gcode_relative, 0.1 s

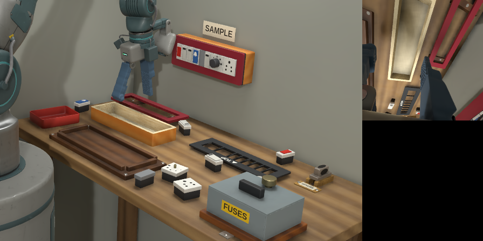R 491 393 105, 16 6 -99, 90 41 17, 90. Camera -10 -1122 581, 35 88 -33, 93 -35 7

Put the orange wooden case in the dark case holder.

G91 G1 X0.0 Y0.0 Z-10.3
